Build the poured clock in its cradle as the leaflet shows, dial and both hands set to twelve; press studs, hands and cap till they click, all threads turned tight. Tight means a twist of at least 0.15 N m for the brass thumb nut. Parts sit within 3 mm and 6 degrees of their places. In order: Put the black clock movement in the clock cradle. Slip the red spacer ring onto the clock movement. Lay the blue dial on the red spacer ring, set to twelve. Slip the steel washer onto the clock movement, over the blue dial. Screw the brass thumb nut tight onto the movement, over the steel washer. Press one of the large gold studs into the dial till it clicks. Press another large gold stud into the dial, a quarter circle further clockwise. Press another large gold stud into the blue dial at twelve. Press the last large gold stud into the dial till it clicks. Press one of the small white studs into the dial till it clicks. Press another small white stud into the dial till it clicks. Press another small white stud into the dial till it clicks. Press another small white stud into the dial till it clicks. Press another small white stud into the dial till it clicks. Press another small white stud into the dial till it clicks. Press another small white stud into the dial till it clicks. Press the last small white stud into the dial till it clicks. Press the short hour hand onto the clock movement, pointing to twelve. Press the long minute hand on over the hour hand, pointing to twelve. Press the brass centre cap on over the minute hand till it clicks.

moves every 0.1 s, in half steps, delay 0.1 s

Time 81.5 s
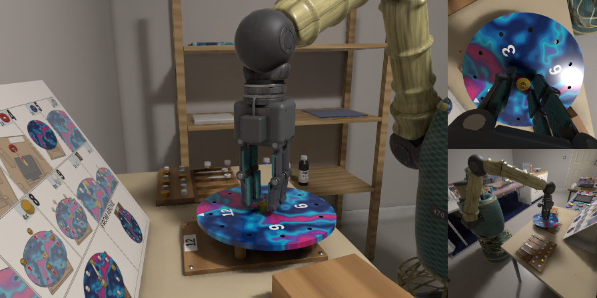C514 R516549375500600500586500449032e599454452

R497476503500538500500e519496485
R498492500500520500500
hold
R500500500
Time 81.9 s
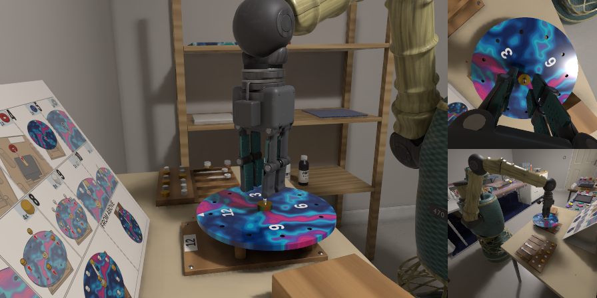C514 R515545375500600500575500434028e602453451

hold
R500500500500500500495
R497508503
R495514503
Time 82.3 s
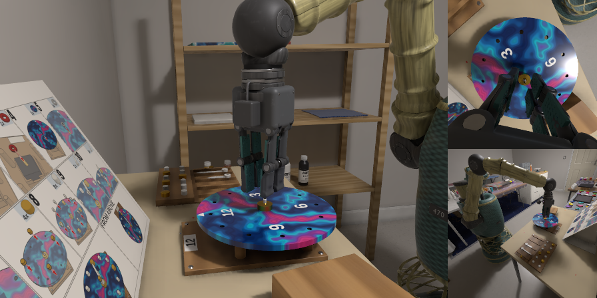C514 R515545375500600500575500434023e602453451

R496518501
R500514500
R500510500
R500506500
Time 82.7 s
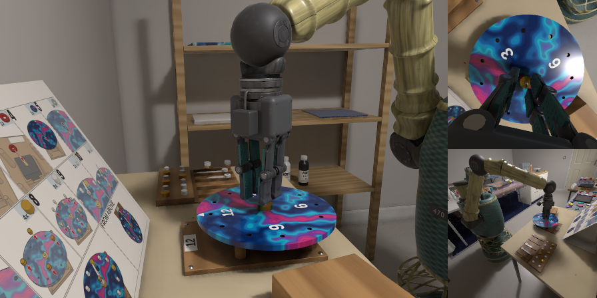C514 R515548376500600500575500434023e601454450

R500504500
R500502500500500500488
R500500502
hold
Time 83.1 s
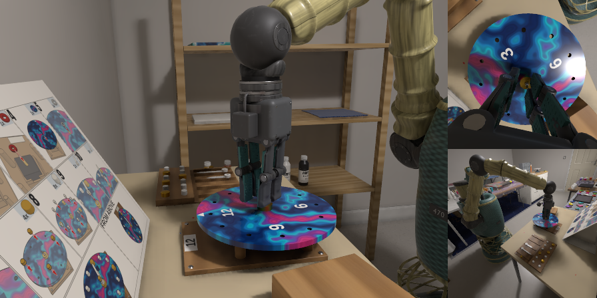C514 R514549376500600500575500434016e601454450

hold
R500498500
R500488500
R498474500e500496508
R483454506e493498512
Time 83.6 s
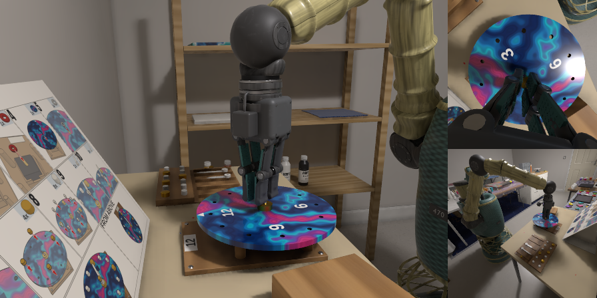C514 R514548376500600500575500434011e601454450

R460440513e483502514
R439442520e466510514
R422452526e452518513
R411464531e441526512
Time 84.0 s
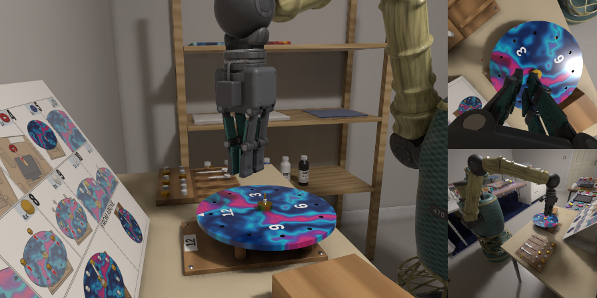C514 R507537378500600500575500434011e597454453

R407472534e437532511
R407480532e434536509
R405486533e432540508
R409498532e433544505
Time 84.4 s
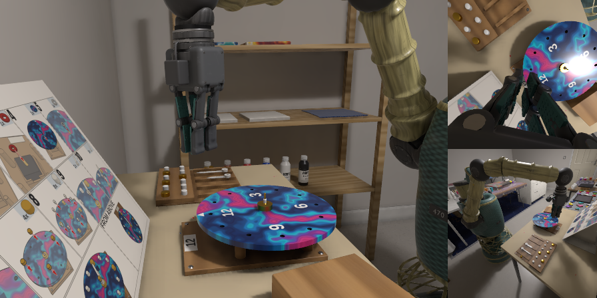C514 R487530385501600500575499434011e584461455

R417508530e439546502
R432518524e451540501
R451524518e463528500
R473524508e480516501
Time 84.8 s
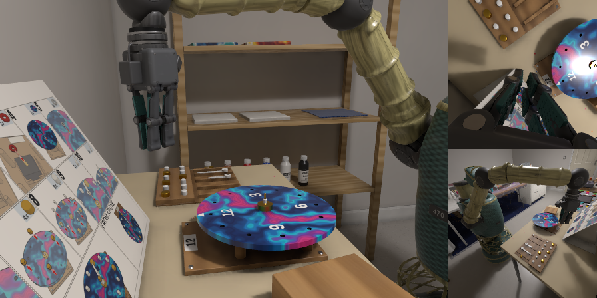C514 R469531392501600500575499434011e570470456

R490520502
hold
R500502500
hold
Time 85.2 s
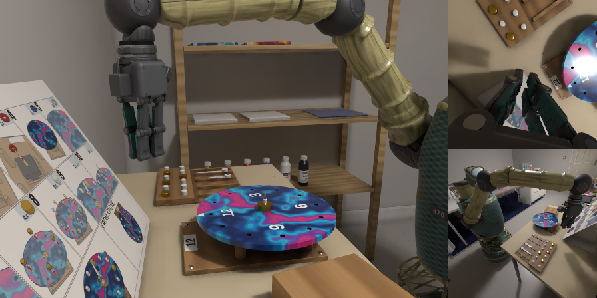C514 R466535393500600500575500434011e568473456

hold
R501502506500466500500
R503504512500432500500
R504508524500420500500
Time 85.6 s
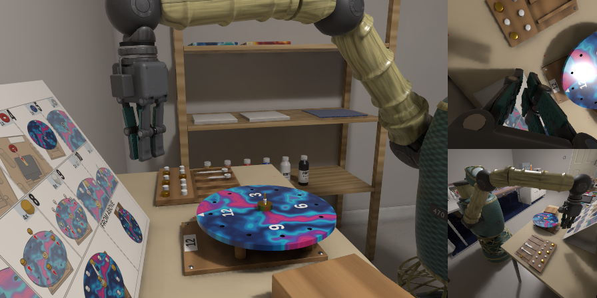C514 R466535394500600500585500447011e567472457

R504512534500418500517e485490557
R506518544500418498500e483490570
R506526552500420498500e484490574
R506534554500420498500e485494575
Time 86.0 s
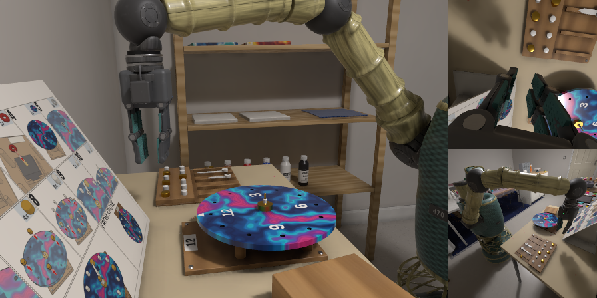C514 R467539402500600500600500506028e564470469

R508540552500418498500e481500576
R506546544500418498500e477508569
R504546534500420500500e475514561
R504544524500420500500e473520553
